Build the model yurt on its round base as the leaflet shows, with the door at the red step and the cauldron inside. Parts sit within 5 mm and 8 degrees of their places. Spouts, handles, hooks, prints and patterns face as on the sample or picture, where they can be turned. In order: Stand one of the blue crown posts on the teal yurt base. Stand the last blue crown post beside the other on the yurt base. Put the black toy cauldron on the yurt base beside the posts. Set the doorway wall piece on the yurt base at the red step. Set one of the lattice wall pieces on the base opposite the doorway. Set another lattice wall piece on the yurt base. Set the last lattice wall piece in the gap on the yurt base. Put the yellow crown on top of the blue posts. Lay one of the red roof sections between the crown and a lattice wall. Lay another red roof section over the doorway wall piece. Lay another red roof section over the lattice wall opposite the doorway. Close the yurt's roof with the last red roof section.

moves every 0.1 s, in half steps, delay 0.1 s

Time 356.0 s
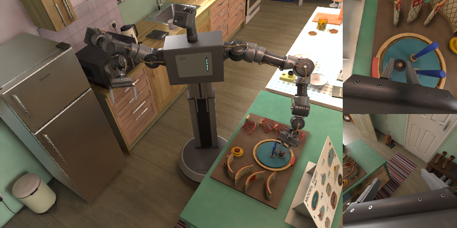C545 R401727511507564423406479474110e359675609 L614844482457580458430500572030e655743553

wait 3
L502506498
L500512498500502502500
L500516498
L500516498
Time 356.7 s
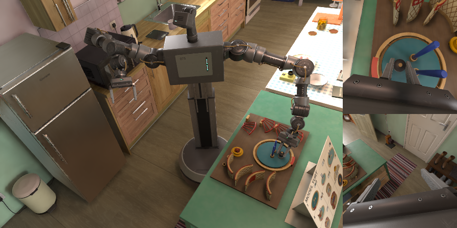C545 R401727511507564423406479474110e359675609 L614845482456580458431500572030e654743552

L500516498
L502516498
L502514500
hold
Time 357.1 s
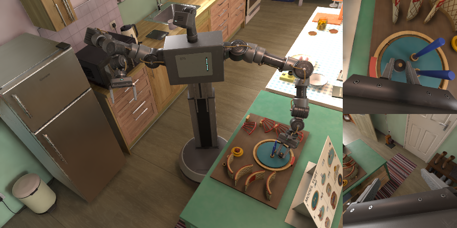C545 R401727511507564423406479474110e359675609 L613848482456579458431500572030e653745551

hold
L502508500500500502515
hold
hold
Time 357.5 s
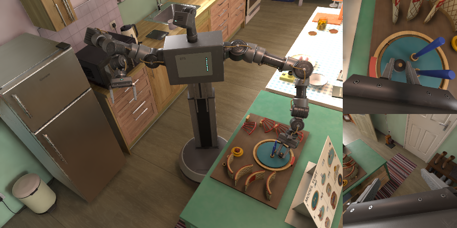C545 R401727511507564423406479474110e359675609 L613848483456579458431500572037e653745551

hold
L504502498
L506496500
L510488506
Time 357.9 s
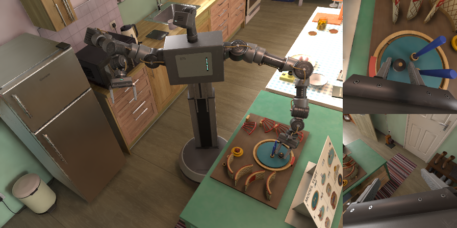C545 R401727511507564423406479474110e359675609 L614848483456579458431500572045e653745552

L514478511
L521472515
L521468515
L516472511
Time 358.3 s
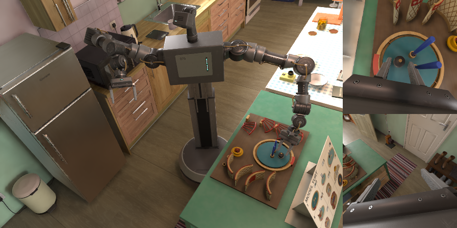C545 R401727511507564423406479474110e359675609 L616842485456579457431500572045e656742555

L512482508
L506486504502500500483
L504482498502498500500
L498468492500494500500
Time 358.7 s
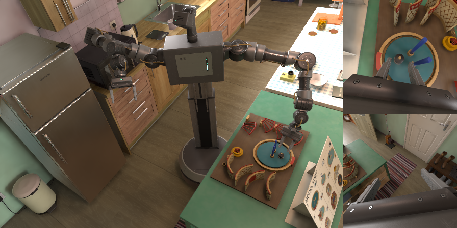C545 R401727511507564423406479474110e359675609 L618837487456579458431500572043e658738559

L494452490500488500500
L489442486500480500500
L483444483502472500500
L479454477502466498500
